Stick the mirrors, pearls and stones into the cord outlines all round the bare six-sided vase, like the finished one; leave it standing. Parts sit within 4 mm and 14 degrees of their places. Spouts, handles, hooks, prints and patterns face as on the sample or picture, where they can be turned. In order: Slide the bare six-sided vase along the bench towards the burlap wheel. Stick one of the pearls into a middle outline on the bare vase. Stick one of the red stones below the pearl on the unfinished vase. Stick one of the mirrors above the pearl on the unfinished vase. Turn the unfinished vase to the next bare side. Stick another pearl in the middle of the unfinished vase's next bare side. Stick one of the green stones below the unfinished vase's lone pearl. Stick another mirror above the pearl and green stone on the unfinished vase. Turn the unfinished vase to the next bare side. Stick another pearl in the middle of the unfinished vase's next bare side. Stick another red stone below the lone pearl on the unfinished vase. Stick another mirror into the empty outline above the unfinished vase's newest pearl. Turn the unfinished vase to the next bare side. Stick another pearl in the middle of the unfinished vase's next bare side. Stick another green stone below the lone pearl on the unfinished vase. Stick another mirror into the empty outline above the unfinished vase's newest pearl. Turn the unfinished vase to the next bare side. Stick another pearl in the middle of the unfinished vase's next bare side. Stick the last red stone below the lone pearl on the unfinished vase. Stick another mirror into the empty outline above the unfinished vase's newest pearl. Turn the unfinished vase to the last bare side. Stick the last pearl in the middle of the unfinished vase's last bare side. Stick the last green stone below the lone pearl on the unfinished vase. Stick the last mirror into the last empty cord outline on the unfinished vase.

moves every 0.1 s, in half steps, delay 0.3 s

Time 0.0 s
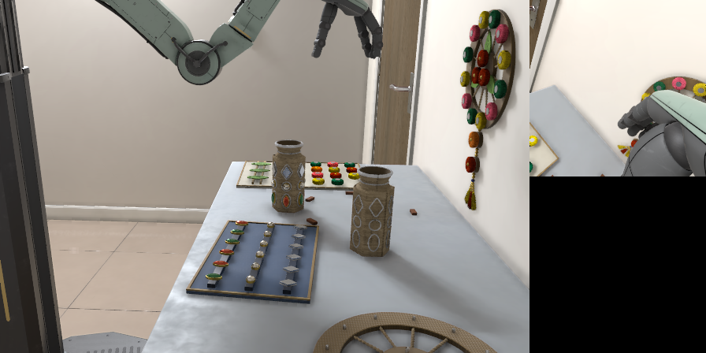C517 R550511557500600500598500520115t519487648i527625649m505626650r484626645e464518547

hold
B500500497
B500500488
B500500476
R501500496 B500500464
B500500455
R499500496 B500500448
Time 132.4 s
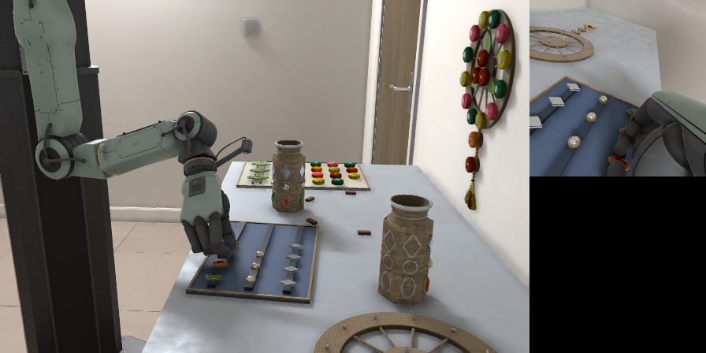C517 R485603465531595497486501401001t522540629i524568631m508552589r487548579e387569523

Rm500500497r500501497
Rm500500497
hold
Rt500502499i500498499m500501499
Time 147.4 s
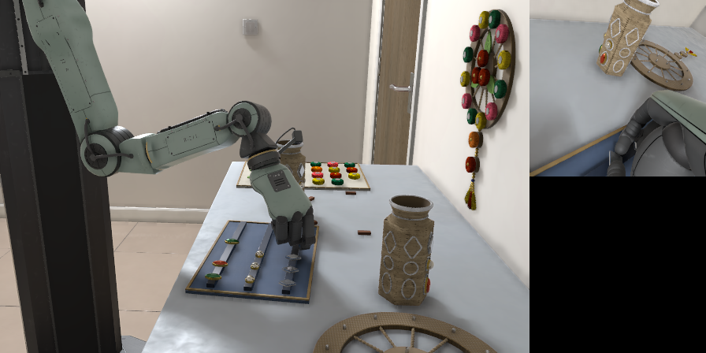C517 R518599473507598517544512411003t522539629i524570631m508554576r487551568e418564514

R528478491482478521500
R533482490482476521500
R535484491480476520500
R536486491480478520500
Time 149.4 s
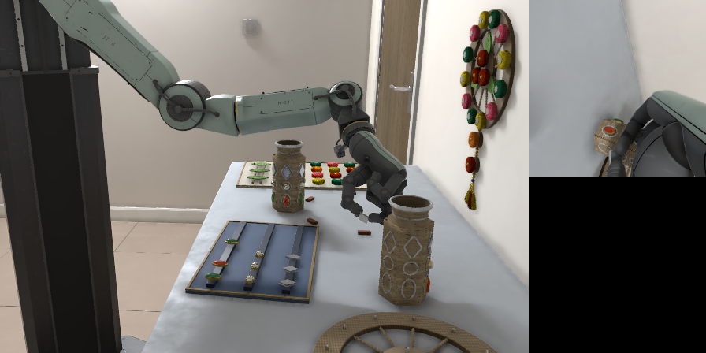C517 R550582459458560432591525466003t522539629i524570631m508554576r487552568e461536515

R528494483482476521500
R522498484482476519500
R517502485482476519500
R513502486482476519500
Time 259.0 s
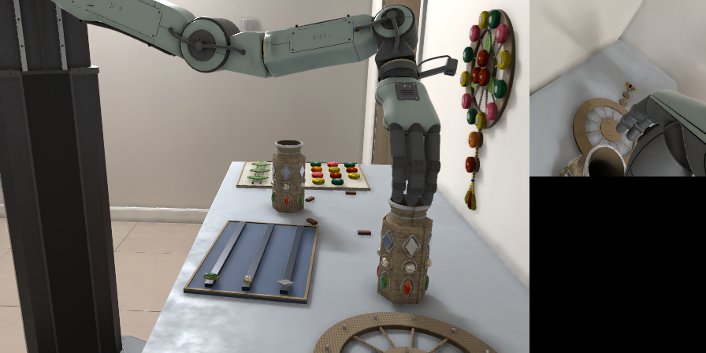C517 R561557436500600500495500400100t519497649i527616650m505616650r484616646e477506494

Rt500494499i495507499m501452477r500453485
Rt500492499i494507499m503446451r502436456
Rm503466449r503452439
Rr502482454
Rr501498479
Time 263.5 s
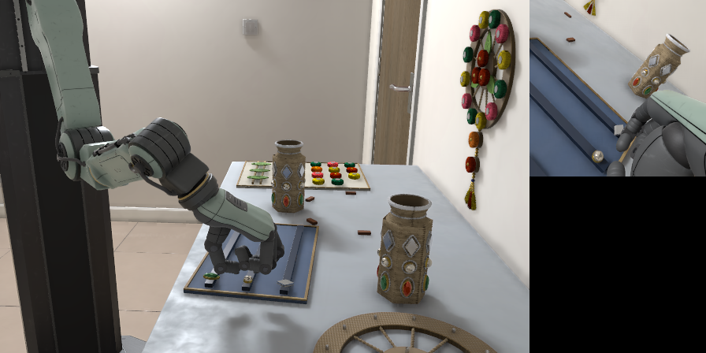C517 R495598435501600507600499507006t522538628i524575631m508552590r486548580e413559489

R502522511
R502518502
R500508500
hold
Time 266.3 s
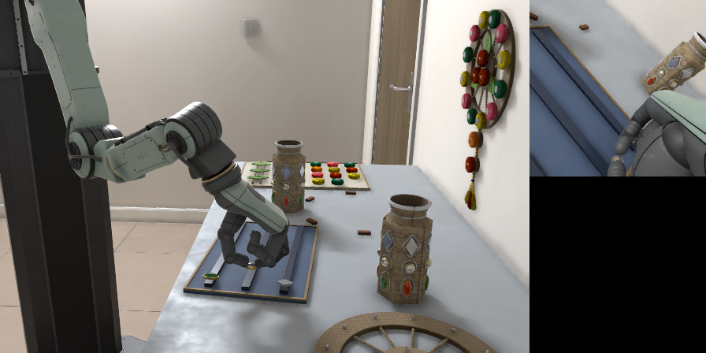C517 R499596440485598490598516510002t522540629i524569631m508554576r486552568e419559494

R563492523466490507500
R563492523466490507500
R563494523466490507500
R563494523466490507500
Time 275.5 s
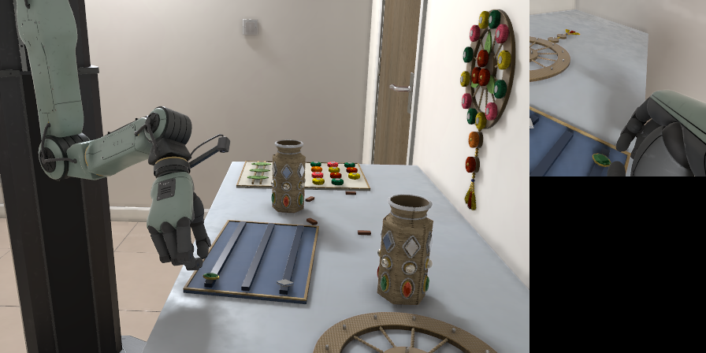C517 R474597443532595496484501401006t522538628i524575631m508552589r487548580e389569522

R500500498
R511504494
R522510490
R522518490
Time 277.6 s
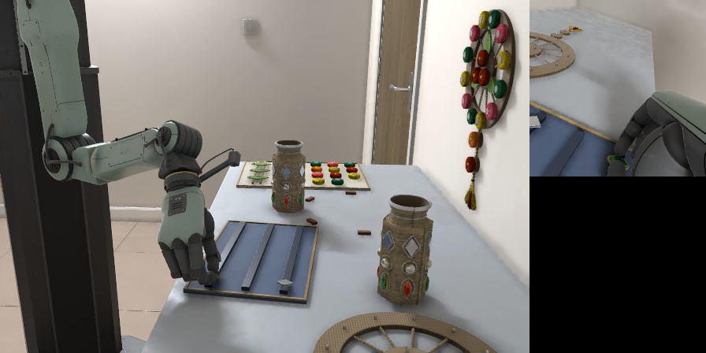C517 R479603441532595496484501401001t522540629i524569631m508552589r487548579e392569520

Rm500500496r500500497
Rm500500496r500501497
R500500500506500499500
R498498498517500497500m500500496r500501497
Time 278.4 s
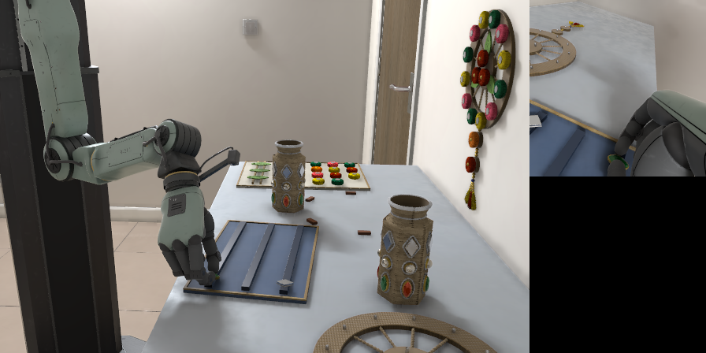C517 R479603441533594503484509402001t522540629i524569631m508552578r486550570e394568518

R519470506484480519500t500507497m500501499r500501499
R537478507482478521500
R549488512482478521500
R553494513482476521500
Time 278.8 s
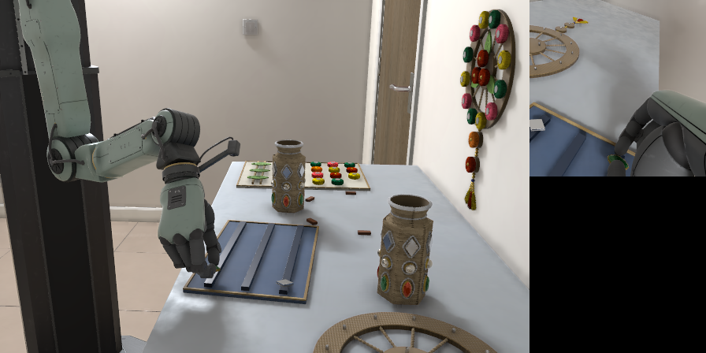C517 R481597441525597503492505400002t522540629i524569631m508554576r486551568e398568516

R555496513482476521500
R554496515482476521500
R554498515482478521500
R554498515482478521500
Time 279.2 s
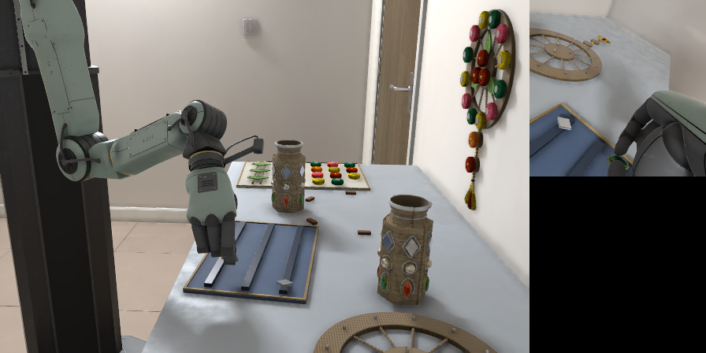C517 R490595443511599493507492401002t522540629i524569631m508554575r486551567e406567514

R554498515482476521500
R552500514482476521500
R555500513480476518500
R554498515480478518500
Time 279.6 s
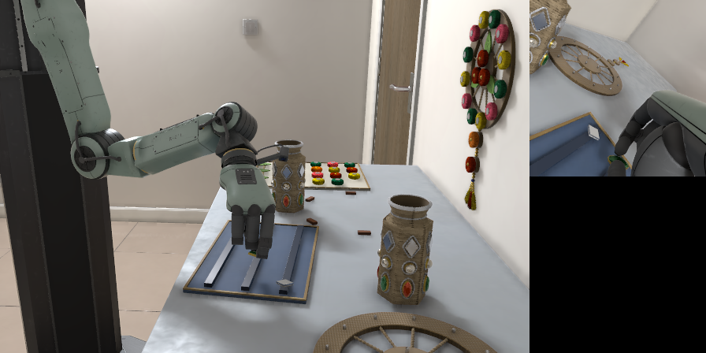C517 R502595446497598480527481405002t522540629i524569631m508554575r486551567e414565514

R552498514482478521500
R552500514482476521500
R552502514482476521500
R552500514482476519500
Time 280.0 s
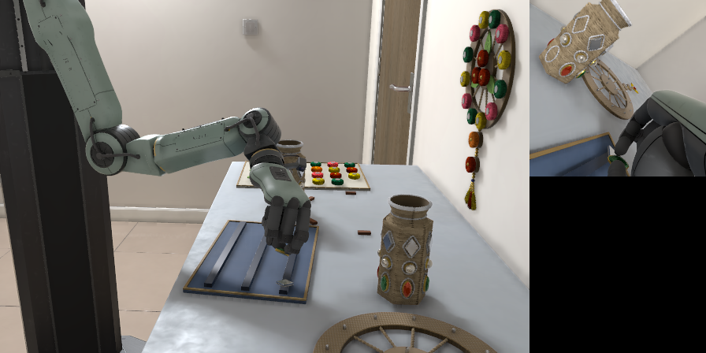C517 R513594448486592464546474415002t522540629i524569631m508554575r486551567e422562515

R552498514482476519500
R552500514482476521500
R552500514482476521500
R555502513482478521500
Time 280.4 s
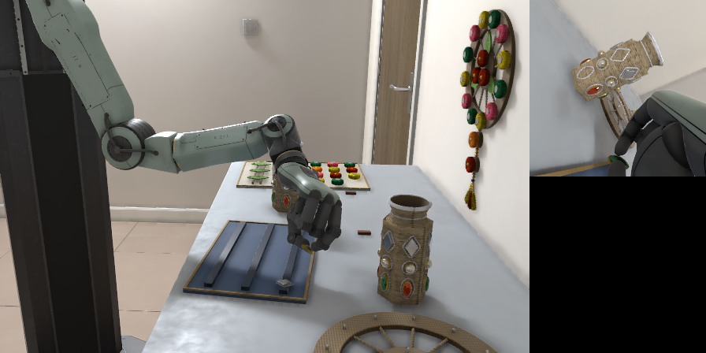C517 R525594451480583448565472429002t522540629i524569631m508554575r486551567e430559516

R555504511482478519500t501507496i501495498
R553504509482476519500
R548506503482476521500
R547506501482476521500
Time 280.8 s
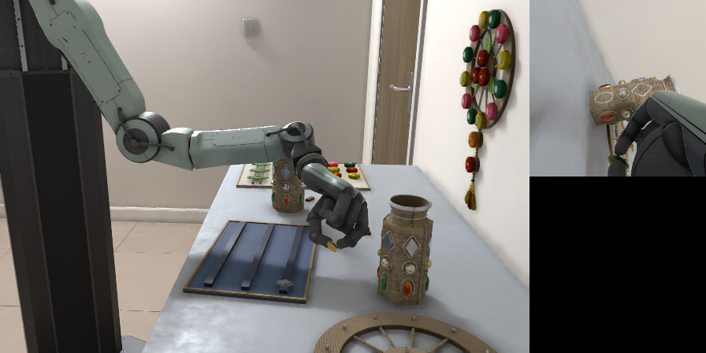C517 R537594453477571433580475446002t522540629i524569631m508554575r486551567e439554517

R547508499482476521500
R546510495484476519500
R542510492484476519500
R539510487482476521500
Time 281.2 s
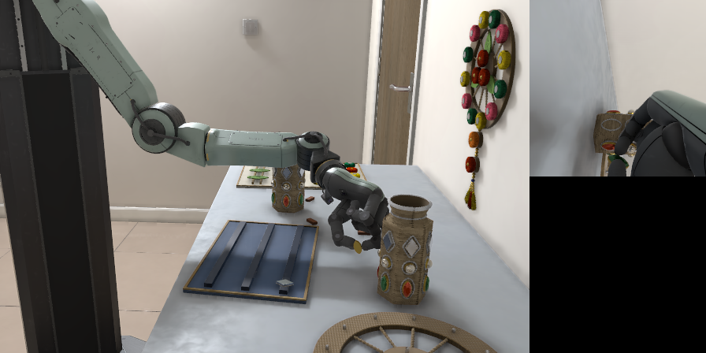C517 R548594453479556420592483464002t522541628i524569632m508554575r486551567e447549517

R535512487484478519500
R531512486487480516500
R523508488490486510500
hold
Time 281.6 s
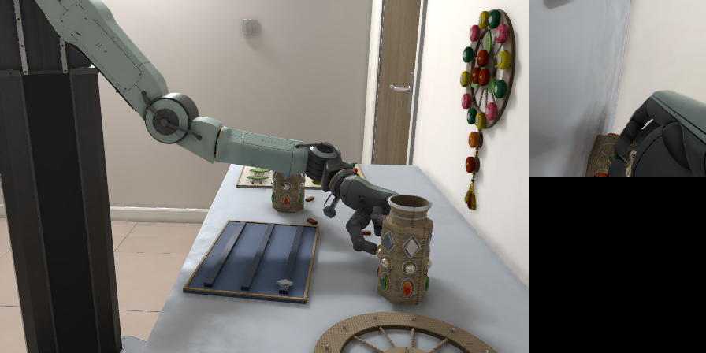C517 R558596451486541410598495483002t522541628i524569632m508554575r486551567e454543515

hold
R500500500
hold
hold
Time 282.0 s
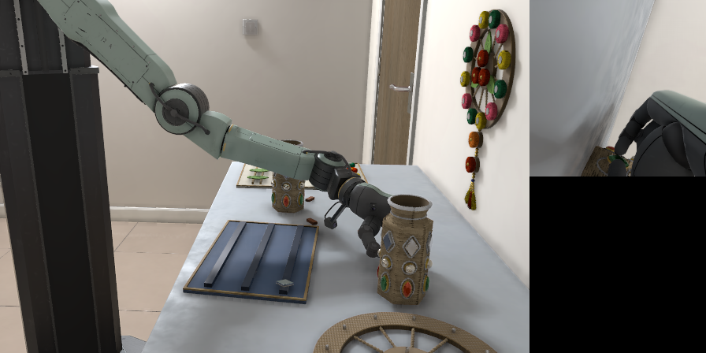C517 R562597449491535407600501491002t522541628i524569632m508554575r486551567e457540514

R500506490
R498512479500500502500
R498510477
R498506479
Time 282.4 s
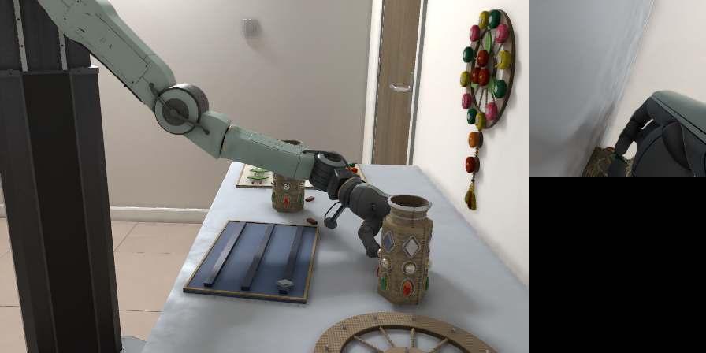C517 R562597449491535407600500491002t522541628i524569632m508554575r486551567e458540514

R499502485
R500498492
R499498494
hold
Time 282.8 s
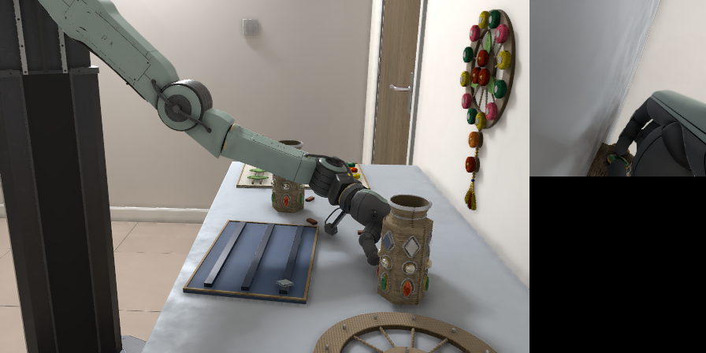C517 R561599444491535407600501491002t522541628i524569632m508554575r486551567e460538511

R501500496
Rt501505498i501495498
Rt500502499i500498499
Rt500499500i500501500
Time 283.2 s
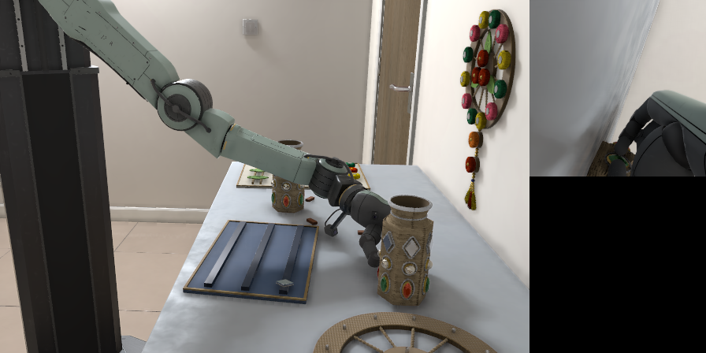C517 R561599443491535407600501491002t522541628i524569631m508554575r486551567e460537511

R498500500
Rt500499500i500502500
Rt500498500
Rt500498500i500503500
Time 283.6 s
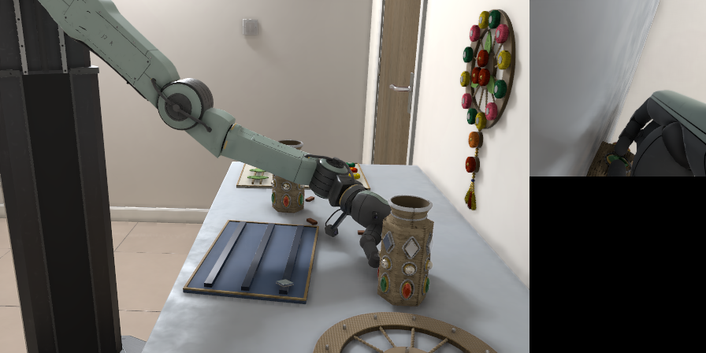C517 R562599443491535407600501491002t522540628i524569631m508554575r486551567e460537511

Rt500499500
Rt500501500
Rt500501500
Ri499501500m500499503r500499503
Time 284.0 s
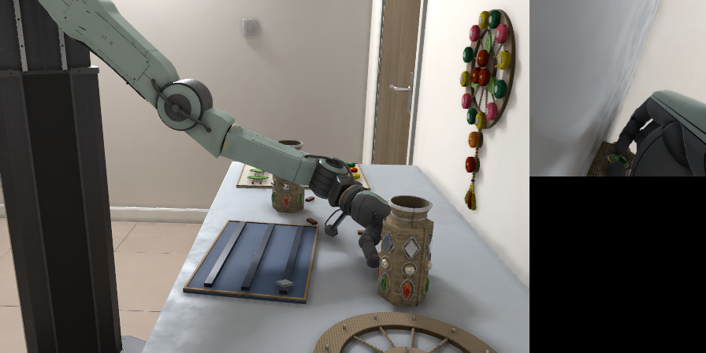C517 R561599443491535407600501491006t522538628i524573631m508554575r486551567e460537511

Rm500499507r500499506
Rm500500507r500499506
R500500502t500499500i500502499m500499507r500498506
R498498512504502499500i500501499
R491496523507504495500m500499504r500499504
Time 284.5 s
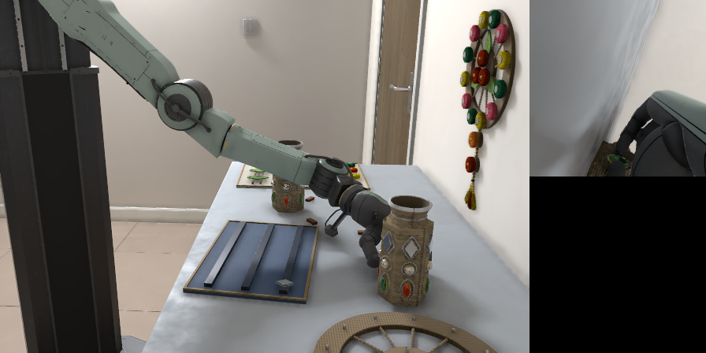C517 R561599443491535407600501491005t522539628i524574631m508553582r487550573e460537511

R479492522512510490500m500500504r500500503
R468488518519516485500
R467486512524518484500r500500502
R467488510524518484500r500500501
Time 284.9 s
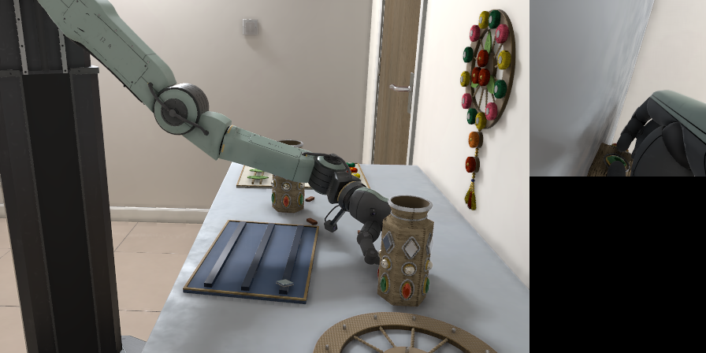C517 R559599446489541409599498487006t522539628i524575630m508552587r487548578e455542513

R468488506524520482500
R467490504526520483500
R466492497526520483500
R462494495524520482500
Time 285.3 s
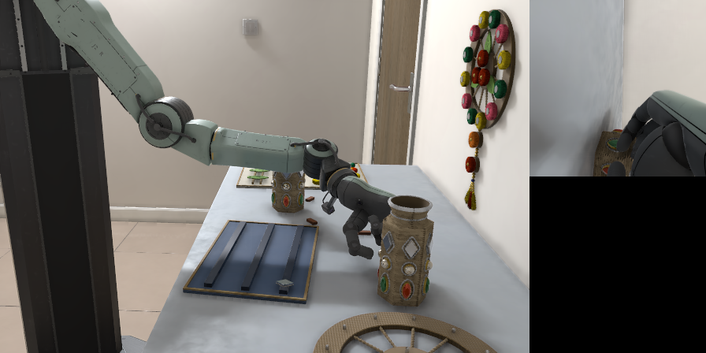C517 R552597449483558421595489472006t522538628i524575630m508552589r487548579e447549514

R459494490524520482500
R454496487526520483500
R451496482526520483500
R449496480524520482500
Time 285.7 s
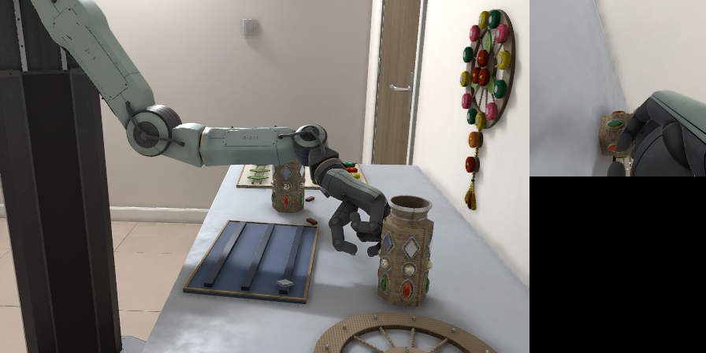C517 R543596449482575436588483456006t522538628i524575630m508552589r487548579e440553513

R449498478524520482500
R450500476526520483500
R452500476526520483500
R454500477524520482500
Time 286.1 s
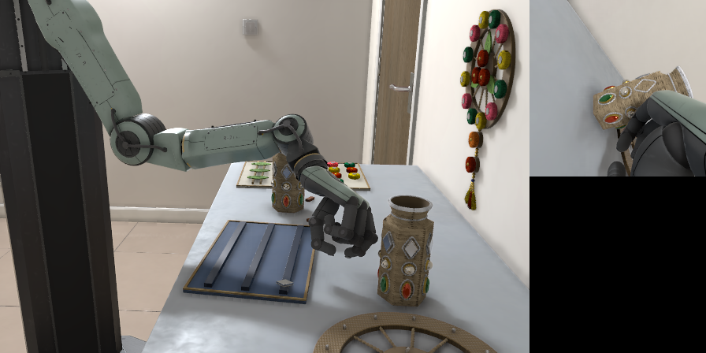C517 R531596445487589457576482438006t522538628i524575630m508552589r487548579e432558511

R456500477524520482500
R456500477526520483500
R455502479526520483500
R453502478526520483500
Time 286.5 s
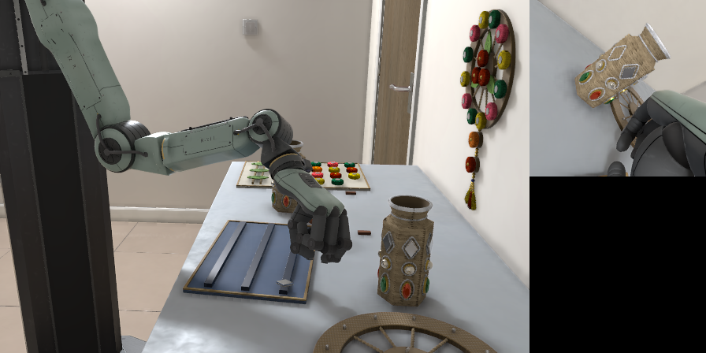C517 R522596442494597475565484426006t522538628i524575630m508552589r487548579e424561508

R454502477526520483500
R454502477525520485500
R459502480524518484500
R465502483519514485500
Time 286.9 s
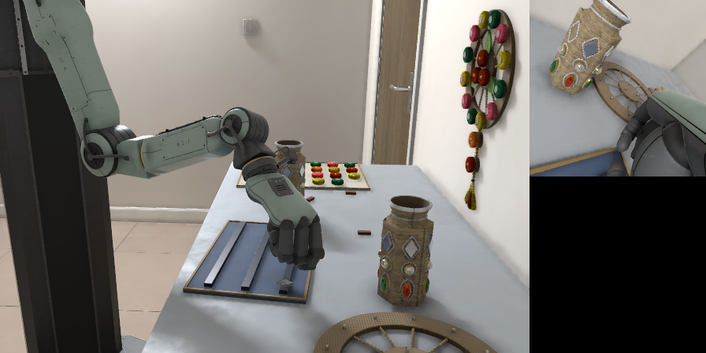C517 R513597438505600495551493414006t522538628i524575630m508552589r487548579e418563506

R476502489512508492500
R491500496504504499500
R500500500
hold
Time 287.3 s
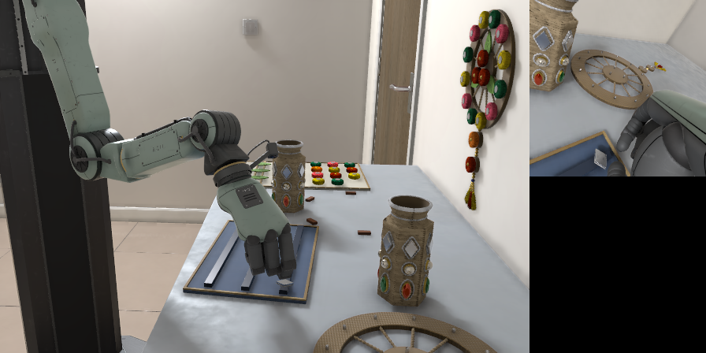C517 R505597435515598508542501409006t522538628i524575630m508552589r487548579e413564505

hold
R510504502
R522508502
R526516503
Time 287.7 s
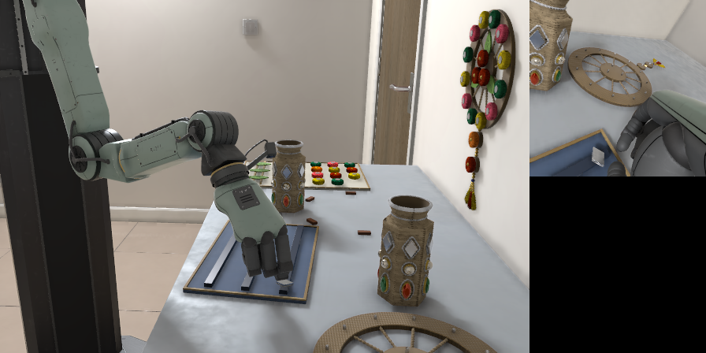C517 R505597435515599508541501409006t522538628i524575630m508552589r487548579e413564505

R522524504
R512524502
R504518501
hold
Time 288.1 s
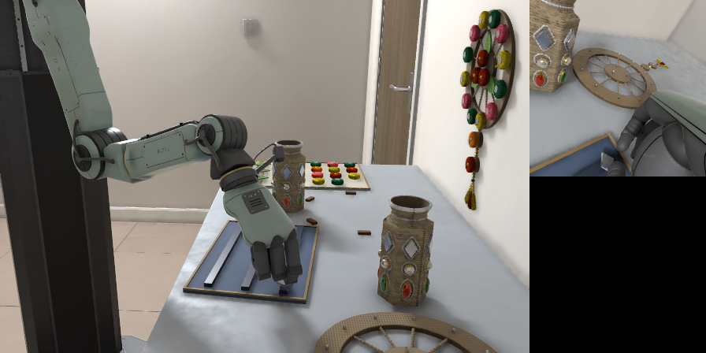C517 R510601435515599508541501409006t522538628i524575630m508552589r487548579e416563504

hold
R500502500
Rt500502500i500497500
R498500500t500504500i500495500
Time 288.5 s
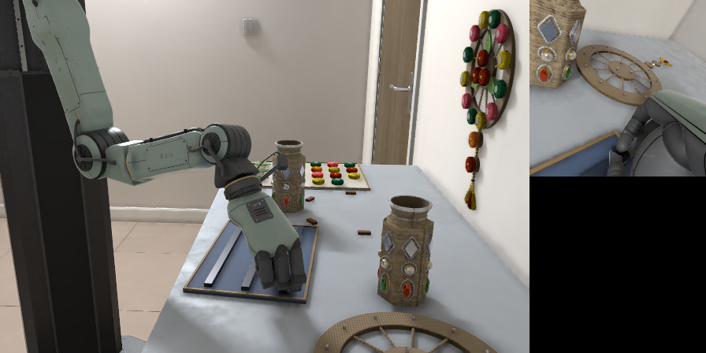C517 R511603435515599508541501409006t522538628i524575630m508552589r487548579e416563504

Rt500504500
Rt500499500i501495500
Ri500498500
Rt500502499i500498499
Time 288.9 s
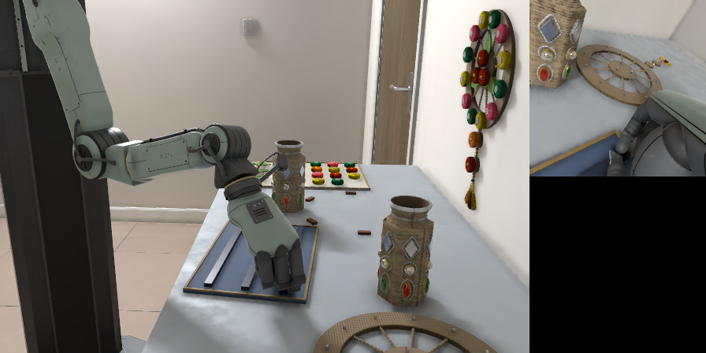C517 R511603436515599508541501409002t522540629i524571631m508552589r487548579e416563504

Rt501505498i501497498m500500497r500500497
Rt501507497i501495497m500500496r500500496
Rm500500496
Ri501494497m500500496r500500497
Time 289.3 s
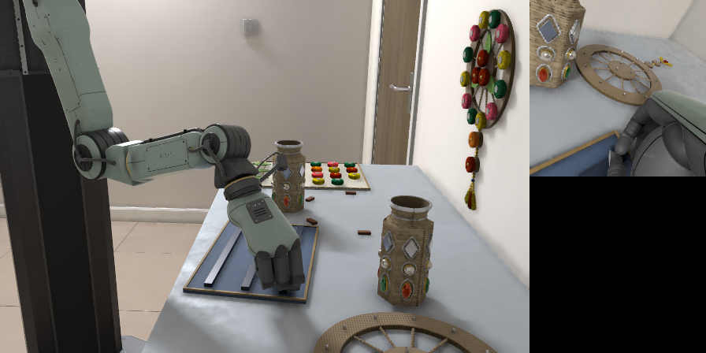C517 R511603435515599508541501409003t522539629i524570631m508552587r487549578e416563504

Rt501507497m500500496r500500497
Rm500500496r500500497
Rm500500496r500501497
R500500500504500501500
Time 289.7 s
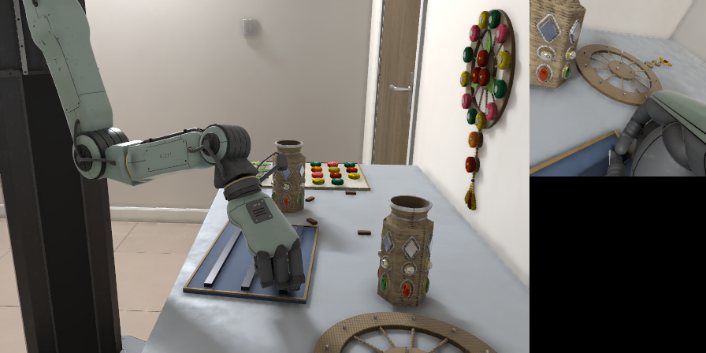C517 R511603435515599508541501409003t522539629i524570631m508552582r487549574e416563504

R502498498513502505500m500500497r500501497
R502494498519500508500
R502488498513500507500m500501498r500501497
R502480500503496507500
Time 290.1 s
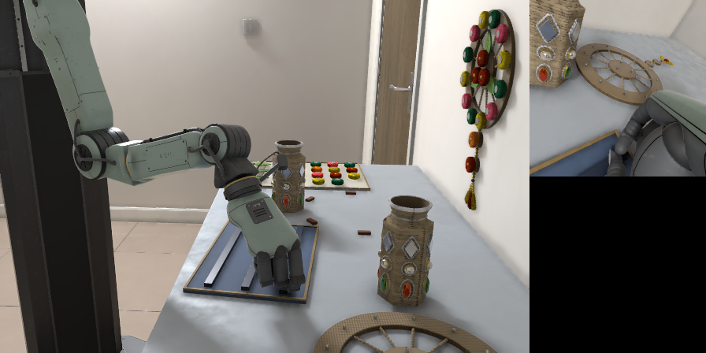C517 R511603435514598512540506409003t522539629i525570631m508552578r487550571e417562502

R505470503494488511500
R515466509486482518500m500501499r500501499
R529468518484478521500
R540474524481478523500
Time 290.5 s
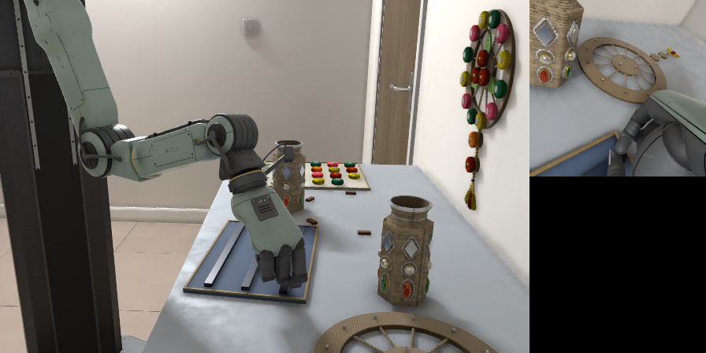C517 R511598436505599515545511411003t522539629i525570631m508553576r486551568e422560499

R546480527482478521500
R545482529482476521500
R545484529482476521500
R545484529482478521500
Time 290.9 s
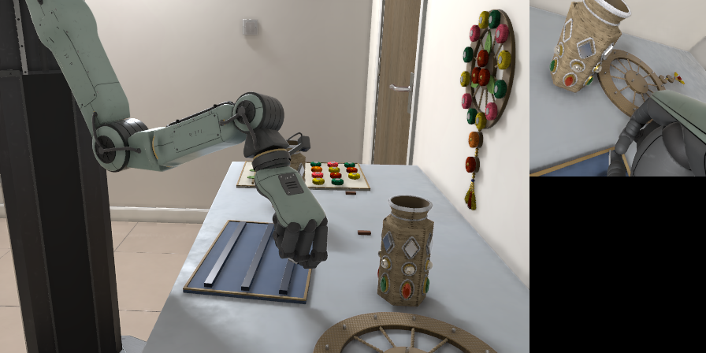C517 R518593440489599502556508418003t522539629i525570631m508554576r486551567e431556500

R545486529482478521500
R547486532482478521500
R545486531482476521500
R545486529482476521500
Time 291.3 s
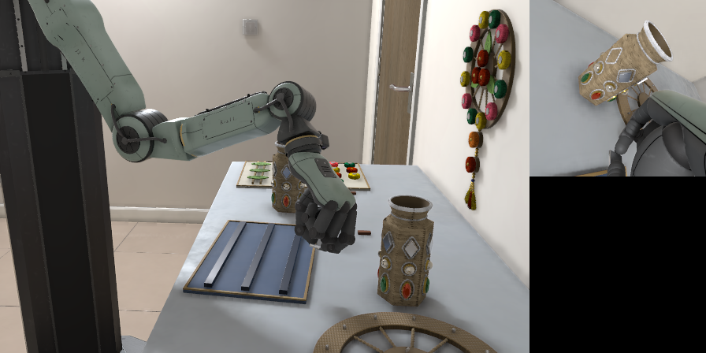C517 R527590446474595485569508428003t522539629i525570631m508554576r486551567e441551503

R543486529482478521500
R545486531482478521500
R545486531484476521500
R543486529484476521500
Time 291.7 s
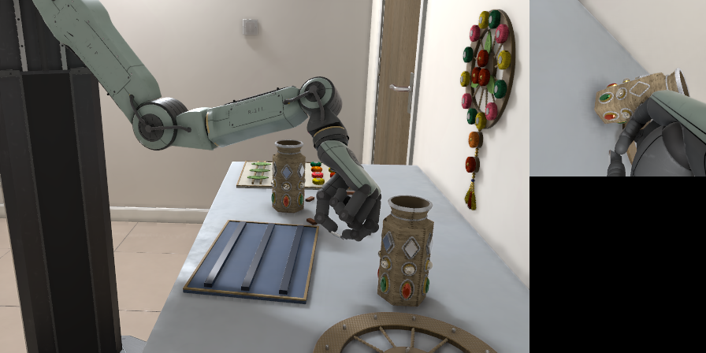C517 R537586451462586466579511439003t522539629i525570631m508554576r486551567e450545507

R543486529482478519500
R541488529482478519500
R541488529482476521500
R540490524482476521500
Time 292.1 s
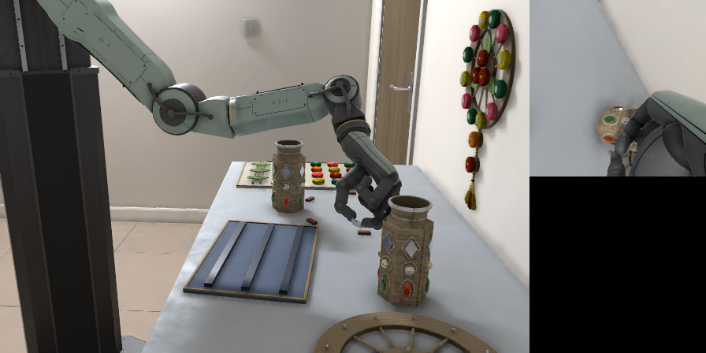C517 R547582457457574448586517452003t522539629i525570631m508554576r486551567e459538512

R535492517482476519500
R530494512482478519500
R525496505482478521500
R523498498484476521500
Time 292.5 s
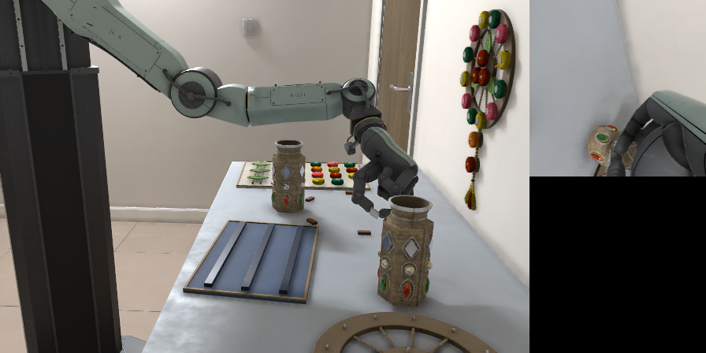C517 R555580462457558431590526465003t522539629i525570631m508554576r486551567e467530516

R518502491484476521500
R513502484482476521500
R509506477482476521500
R506506471482478519500
